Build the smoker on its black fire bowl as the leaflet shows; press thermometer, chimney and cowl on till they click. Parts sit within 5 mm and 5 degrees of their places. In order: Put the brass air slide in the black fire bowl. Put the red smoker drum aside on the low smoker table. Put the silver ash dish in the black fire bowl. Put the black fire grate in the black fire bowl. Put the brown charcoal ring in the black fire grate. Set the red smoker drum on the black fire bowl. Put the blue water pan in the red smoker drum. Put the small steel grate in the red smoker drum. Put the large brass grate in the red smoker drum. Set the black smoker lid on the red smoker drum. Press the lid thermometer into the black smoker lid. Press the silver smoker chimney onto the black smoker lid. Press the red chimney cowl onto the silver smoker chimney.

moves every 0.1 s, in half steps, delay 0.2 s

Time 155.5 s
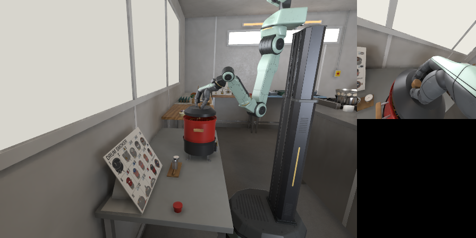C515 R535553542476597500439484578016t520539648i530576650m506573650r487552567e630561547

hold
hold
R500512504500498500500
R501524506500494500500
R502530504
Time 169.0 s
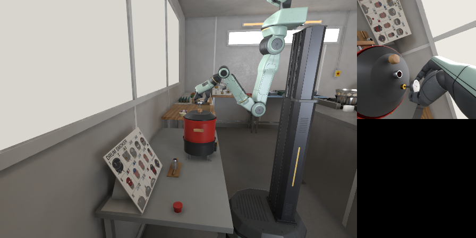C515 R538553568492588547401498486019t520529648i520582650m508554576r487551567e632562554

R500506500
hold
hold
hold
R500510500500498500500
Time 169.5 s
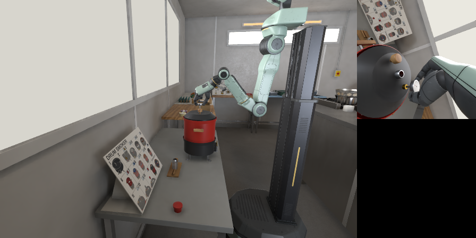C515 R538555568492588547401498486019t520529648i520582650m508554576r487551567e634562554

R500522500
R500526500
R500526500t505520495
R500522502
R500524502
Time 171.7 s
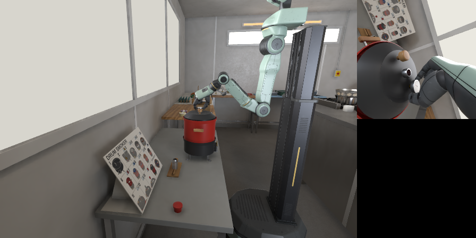C515 R538562568492588547401499485027t519525648i520587650m508554576r487551568e640562554

R500494500t500500501i500499500m500500506r500499506
R500466498m500499506r500499505
R493436493498498502500t500501500r500499503
R469432474489494509500
R440448453480490515500m500500501r500500501
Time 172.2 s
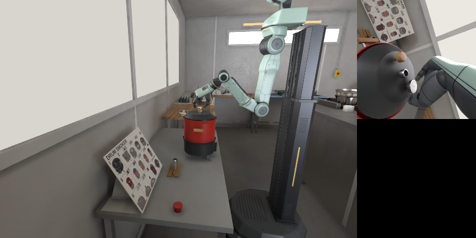C515 R538559568492588547401499485031t519522649i520590650m508553587r487549578e638562554

R422478435474488517500
R414504424472486519500
R416524417472486519500
R423538414476490517500
R431554412479492513500
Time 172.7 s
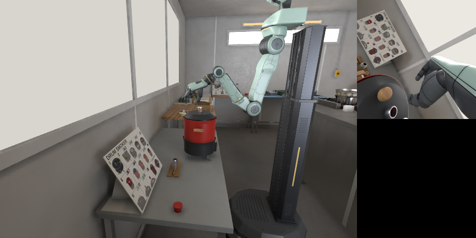C515 R519550551475593527405481477030t519522649i520590650m508553589r487549580e624560553

R439566413485496508500
R448582420491498505500
R459594426494500501500
R470606433500504496500
R477612440507506493500
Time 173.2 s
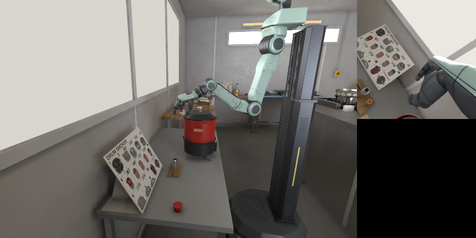C515 R501568528468594513407472476030t519522649i520590650m508553589r487549580e622559550

R484616448513506488500
R486614453514508486500
R489606461514510484500
R492596467516508484500
R494586470516508484500
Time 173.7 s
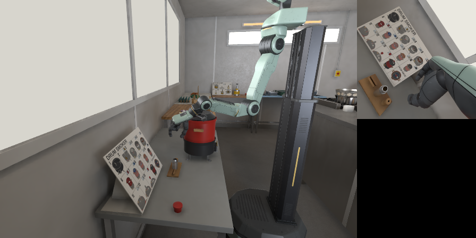C515 R496598514480595523403484481030t519522649i520590650m508553589r487549580e617557543

R493578473512508486500
R491570475511506491500
R491558479507504493500
R494540485
R497520492
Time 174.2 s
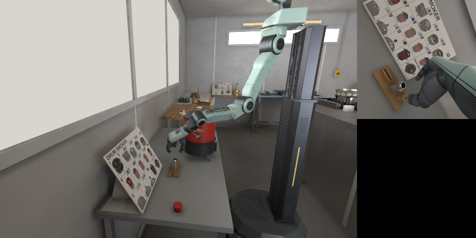C515 R494620507494593537401499487030t519522649i520590650m508553589r487549580e604551533

R500508498500498500500
hold
R500500500
hold
hold
hold
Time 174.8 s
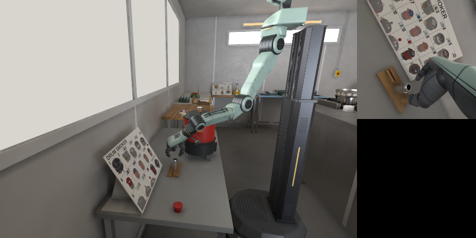C515 R493624505495593537401500487030t519522649i520590650m508553589r487549580e600548530

R500518500500502500500
R500538498
R498548498
R498546498t500501500i500499500
R500534500t500502500i500498500
R502520500t501509499i501492499m500500498r500500498
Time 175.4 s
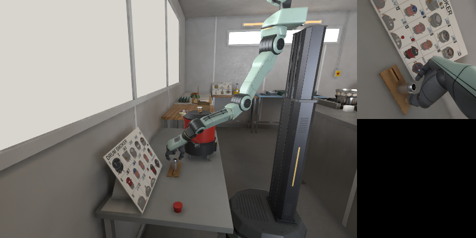C515 R493630505496593537401500488030t519522649i520590650m508553589r487549580e597546529

R502510500t500501500i500498500m500500501r500499500
R500502500t500506499i500495499m500499500r500500499
Rt499497501i499503501m500500502r500500501
Rt499499500i499500500
Rt500502501i500497501
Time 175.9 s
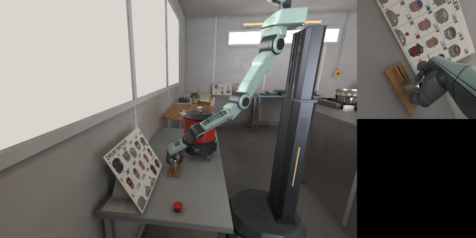C515 R493636505496593537401500488021t520528648i520585649m508552589r487548579e594544527

Rt500507500i501492500
Rt500510500i501490500
Rt500505500i501494500
Rt500504499i500495499m500500499
Rt501515496i502485496m500500496r500500497
Rt503524492i504476492r500500496
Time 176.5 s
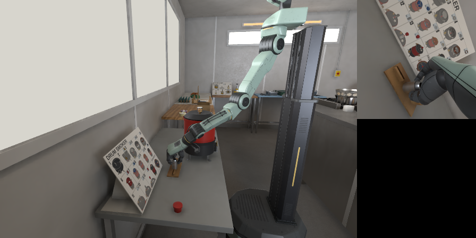C515 R493636505496593537401500488016t519531649i520581651m508553590r487548580e594544527

Rt503527491i505475491m500500496
Rt503527491i505472490m500500496r500500497
Rm500500496r500500497
Rm500500496r500500497
Rm500500496r500501497
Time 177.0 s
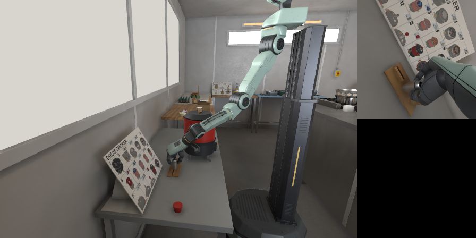C515 R493636505495593537401500488014t520533648i523579650m508553584r487549575e594544527

Rm500500496r500501497
hold
Ri502473491m500501497r500501497
hold
R500496500
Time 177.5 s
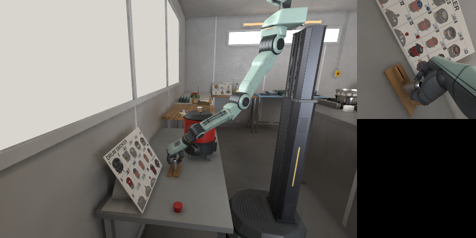C515 R493636505495593537401500488014t519533648i523579650m508553578r487550570e594544527

R500478500t504527492r500502499
R498454502
R501438508500498500500
R501430512500496500500
R502424520500496500500
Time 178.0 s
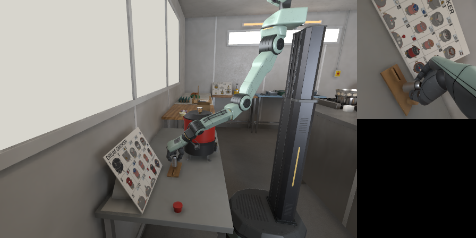C515 R493629505495593537401500488014t520533649i520580650m508554576r487552568e597546529

R502418530500494500500
R502414536500490498500
R503408542502488498500
R503404546502488500500
R505404546500488500500
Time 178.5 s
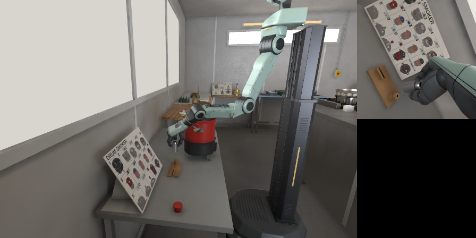C515 R494607512493593536402500481014t521533649i520580650m508554576r487552568e605552536

R506406548500488498500
R506404552502486498500
R509408555502486498500
R513414561502488498500
R518418566502488500500
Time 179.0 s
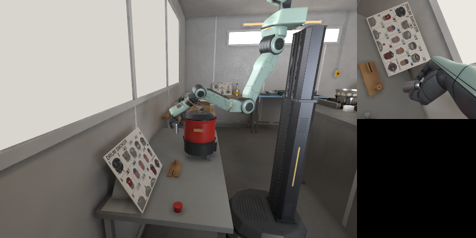C515 R496580525487593535405499468014t521533649i520580650m508554576r487552568e608554542

R523422572500488500500t502527491i505472490
R527426575500490498500
R535432574502488498500
R548438569502486498500
R569448556500486498500
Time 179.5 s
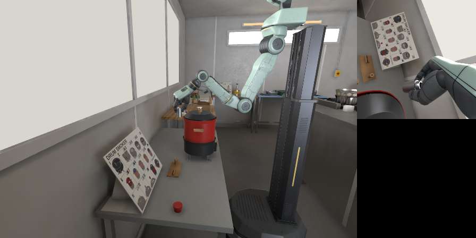C515 R502559544483593533410499457014t520533649i521580650m508554576r487552568e606554549

R585460538500486498500
R597476517502484498500
R597492503502486498500
R585506500500490496500
R565512506500494496500
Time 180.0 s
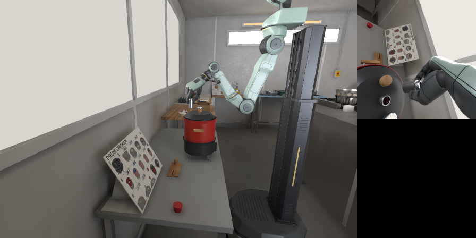C515 R523548554477592531418499443014t520533649i521580650m508554576r487552568e614557555

R540512511
R520508512500498498500
R507504507
hold
hold
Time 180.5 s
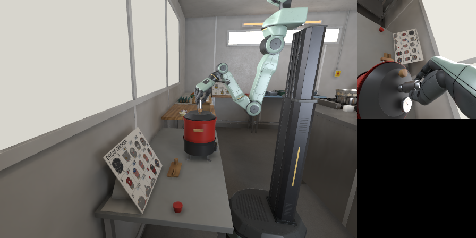C515 R536550556477593530420499440014t520533649i521580650m508554576r487552568e626561556

hold
hold
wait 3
R502504500
R504506502
R502508502
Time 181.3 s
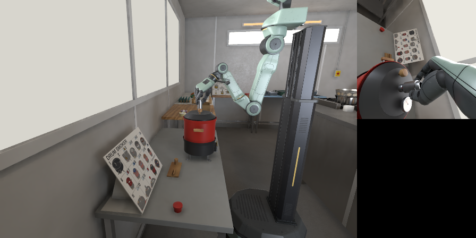C515 R536550556477593529420500439014t520533649i521580650m508554576r487552568e626560556

R500508500
R500510500
R500510500
R500508500
R500506500
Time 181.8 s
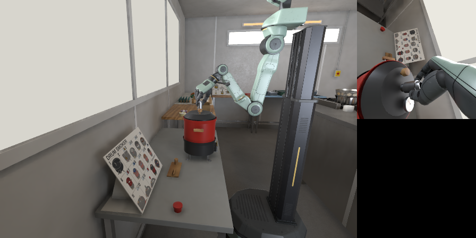C515 R537553556477593529420500439014t520533649i521580650m508554576r487552568e628561556

R502504500
hold
R500500500
hold
R500502500
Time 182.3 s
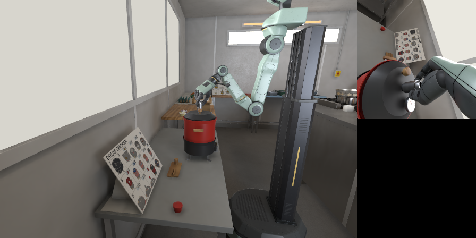C515 R537554556477593529420500439014t520533649i521580650m508554576r487552568e630561556

R500506500
R500512500498500500500
R500514500
R500514500
R500514500
R498518502
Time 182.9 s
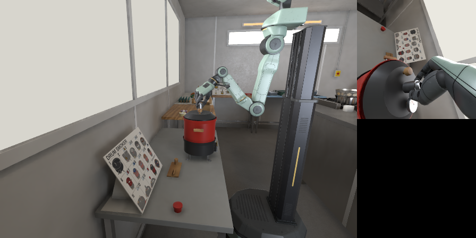C515 R537556556477593529420499439014t520533649i521579650m508554576r487552568e632562556

R498522502
R498524502
hold
hold
hold
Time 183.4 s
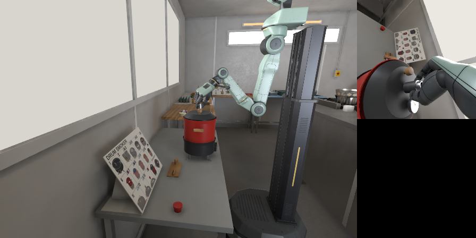C515 R537557556476593529420498439014t518533648i521579650m508554576r487552568e634562556

R498510502t503518495i503482495
R498502502t501504499i501496499
R498500502t500499500i500501500
hold
Rt499500500
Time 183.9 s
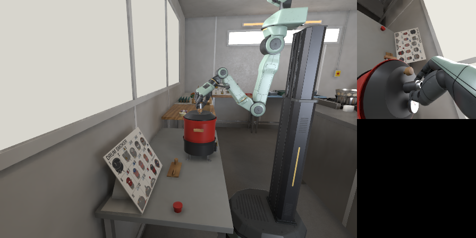C515 R537557556477593529420499439016t519532648i521580650m508554576r487552568e633562556

Rt499500500i499500500
Rt499497500i499503500
Rt500492500i499507500m500499505r500498504
Rt501492500i499508500m500498508r500497508
Rt502495500i500504500m500498509r500497508
Rt501499500m500500507r500499506
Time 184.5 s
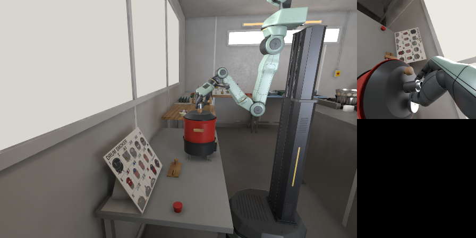C515 R537557556477593529420499439022t518528649i520585650m508554577r487552569e633562556

R500494500m500501505r500499504
R500464500r500500503
R499432494498500504500t501499500i500501500m500500502
R492426471497492506500t501495500i500504500r500500501
R483438442493482507500i500504500
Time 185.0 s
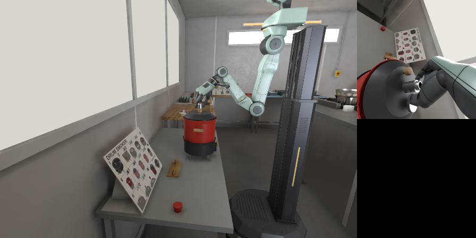C515 R537554556477593529420499439028t519523649i520589650m508553588r487548579e630561556

R475468412489474507500t500497500
R469498391487470510500
R466516381485468510500
R466526381485468510500
R466532383487468510500
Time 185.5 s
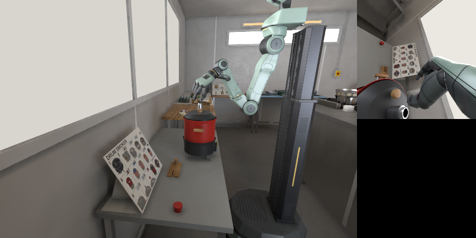C515 R531542537466593517433489427035t520519649i520593650m508552589r487548580e619559554

R466534383489470509500
R466534383491474507500
R466536383493476507500
R468538383497478506500
R468538381498478504500
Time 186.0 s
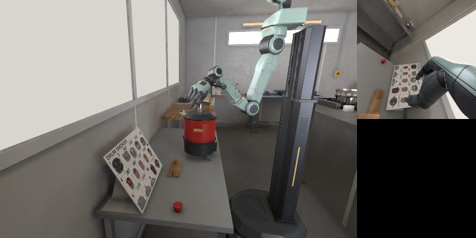C515 R521550504458591498456478413035t520519649i520593650m508552589r487548580e618558549

R468538381500480504500
R468538381502484504500
R467538379507486505500
R469536379511486505500
R471536379513488505500
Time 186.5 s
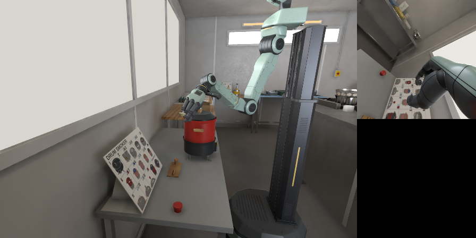C515 R513559475457590491472477407035t520519649i520593650m508552589r487548580e609554538

R471534379515492504500
R475532388515494504500
R478532400515494504500
R481534412513496505500
R483534423511496505500
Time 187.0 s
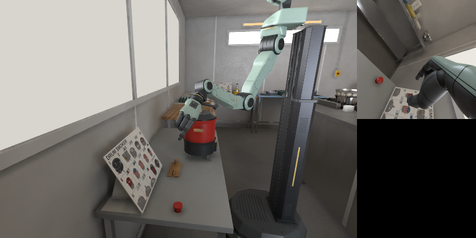C515 R504569439455589499483490402035t520519649i520593650m508552589r487548580e597543519

R486536435509496505500
R491532455504498503500
R495526474
R497514492
hold
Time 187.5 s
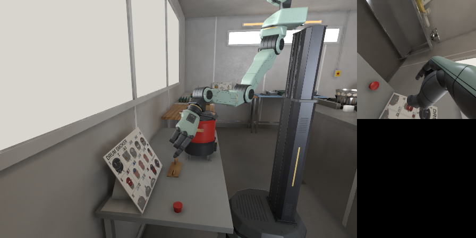C515 R499578420453588507486500401035t520519649i520593650m508552589r487548580e590529504

hold
hold
R500502500
R500506500e500506500
R500516500e500516500
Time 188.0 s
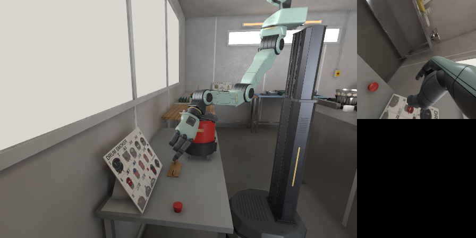C515 R499580419452588506486500401035t520519649i520593650m508552589r487548580e590528504

R500528500e500528500
R500536500e500536500
R500544500e500540500
R500550500e500540500
R500546500e500540500
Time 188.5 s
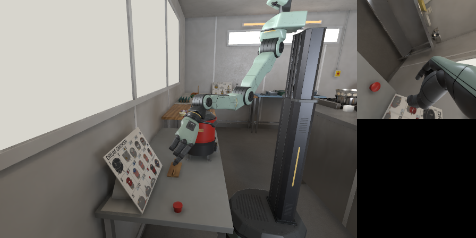C515 R499586419452588506486500401035t520519649i520593650m508552589r487548580e590534503

R500540500e500540500
R500538500e500540500
R500540500e500540500
R500538500e500542500
R500540500e500542500
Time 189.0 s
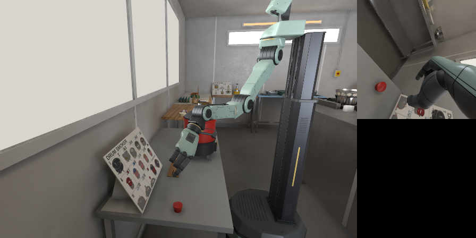C515 R499597419452588506486500401035t520519649i520593650m508552589r487548580e590545503

R500542502e500542500
R500542502e500540500
R500538500e500540500
R500538500e500540500
R500538500e500540500
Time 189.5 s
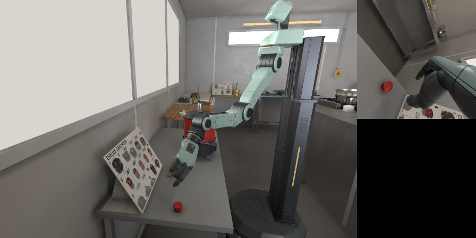C515 R499610419452588506486500401035t520519649i520593650m508552589r487548580e590556503

R500540500e500540500
R500540500e500540500
R500540500e500540500
R500540500e500540500
R500538500e500542500
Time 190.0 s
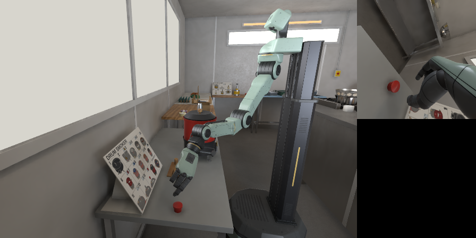C515 R499620419452588506486500401035t520519649i520593650m508552589r487548580e590567503

R500530500e502544500
R500520500e502534500
hold
hold
hold
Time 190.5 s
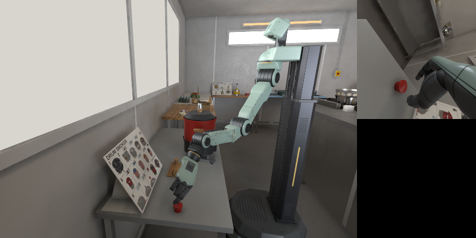C515 R499630419452588506486499401035t520519649i520593650m508552589r487548580e590578503

hold
hold
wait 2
R504518502
R506538501502500502500
R504548502
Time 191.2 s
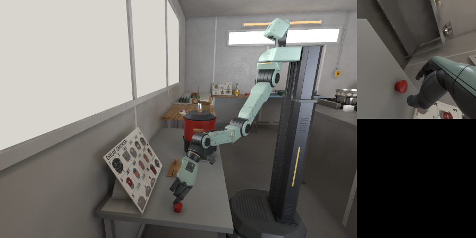C515 R499630419452588506486499401035t520519649i520593650m508552589r487548580e590578503

R500544500t500502500i500498500
R500532500t500505500i500496500
R500520500t500502500i500498500
hold
hold
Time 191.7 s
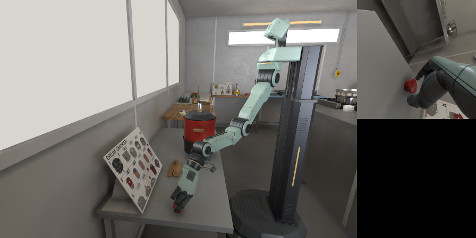C515 R499641419452587507486501401032t520521649i520591650m508552589r487548580e590578503

Rt500501500i500497500
Rt500505500i500494500
Rt499508500i500491500
Rt500510500i500494500
Rt500506500
